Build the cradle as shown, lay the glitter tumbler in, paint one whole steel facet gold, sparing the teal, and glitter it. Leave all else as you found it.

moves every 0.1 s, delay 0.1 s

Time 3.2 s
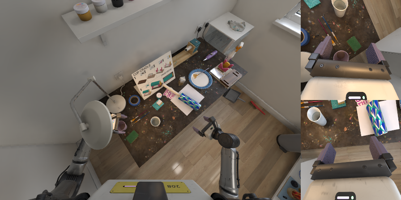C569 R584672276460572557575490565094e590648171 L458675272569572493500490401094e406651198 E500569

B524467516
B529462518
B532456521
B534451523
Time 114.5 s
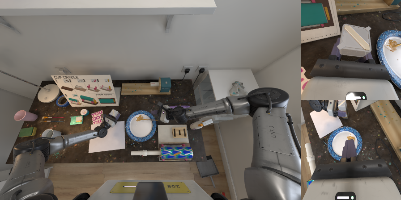C569 R501663289420557520524500597000e608594281 L427708300542533584589500455044e371626234 E500569

L500494500
L504487500500502500500
L511481500500504500500
L522472499500507500500
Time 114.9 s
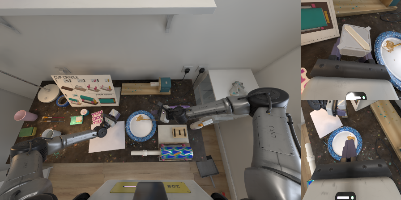C569 R501663289420557520524500597000e608594281 L429704300545533583588500453044e368623233 E500569

L532467498500510500500
L538464498500512500500e494487508
L541464498500513500500e497488511
L544466498500514500500e500492513
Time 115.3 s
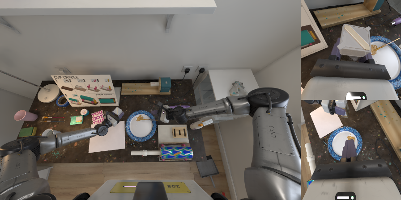C569 R501663289420557520524500597000e608594281 L442691299555533577581500442044e366619235 E500569

L546469497500514499500e504495515
L548473497500515499500e507498518
L549474497500515500500e511499522
L548476496500515500500e513498525
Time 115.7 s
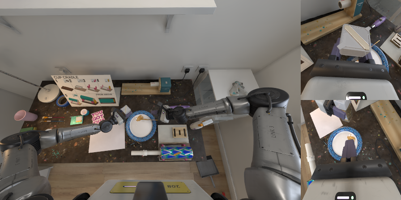C569 R501663289420557520525500597000e608594281 L464678298571533562566500425044e368617243 E500569

L544477496500514500500
L533483497500511500500
L521489499500507500500
L510495499
